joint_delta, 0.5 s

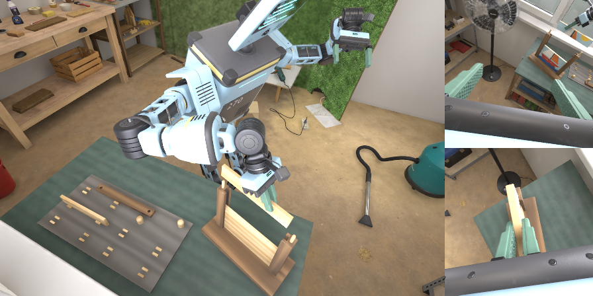R joints -45 113 84 104 -94 80 35, 547 -382 372, 47 2 -88, 4 -100 0, 11. L joints 88 66 -16 124 -74 77 11, 420 243 526, 54 -69 -48, -77 -64 5, 110. Torso joints 447. Base. Camera 688 -727 930, -49 51 -71, 70 71 3

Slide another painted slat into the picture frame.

R484514483490486469507489 L499500501500501499499500 B500500500
